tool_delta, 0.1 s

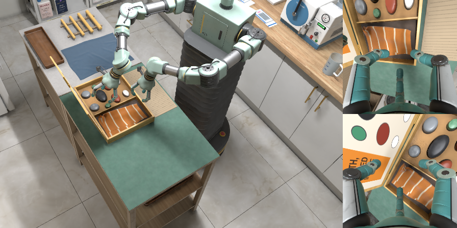R -247 1412 1131, -46 87 -16, 74 48 47, 92, tips 0 -54 147, 47 27 147, -47 27 147. L -44 1424 1152, -28 96 -3, 45 15 88, 54, tips 0 35 146, 30 -17 146, -30 -17 146. Base. Camera 1604, 7 81 59, 100 -9 0

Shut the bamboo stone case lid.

R510477474507501477501t500500500i500500500m500500500 L449500478495493503500t500500500i500500500m500500500 B500500500
